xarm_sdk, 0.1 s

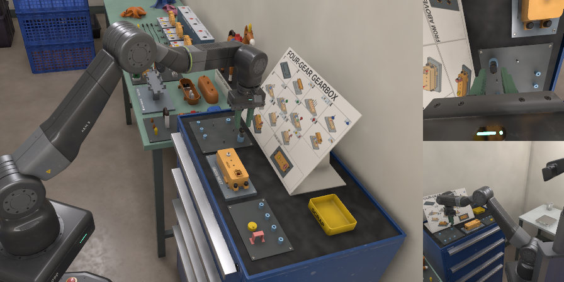R 508 520 76, 0 0 -100, -82 -58 0, 28. Base. Camera 658 -455 771, -20 76 -62, 95 29 6
arm.set_servo_cartesian([508.4, 520.4, 75.6, 179.9, -0.1, -54.9])
arm.set_gripper_position(217)
base.move(0.0, 0.0, 0.0)

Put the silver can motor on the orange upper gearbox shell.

arm.set_servo_cartesian([509.3, 519.4, 70.5, 180.0, -0.1, -54.9])
base.move(-0.1, -0.1, 0.0)
